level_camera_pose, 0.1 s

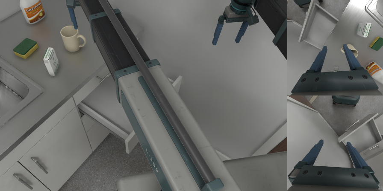R 329 621 695, 0 100 0, -99 0 -16, 80. L -209 621 761, 1 100 0, -100 1 -4, 56. Camera 1755, 2 82 57, 100 -3 0
R582655424500600500401500484080 L448655440501600500400501496056

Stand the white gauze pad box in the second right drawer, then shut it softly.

R592655421501600500401501484080 L434655437500600501400500500056
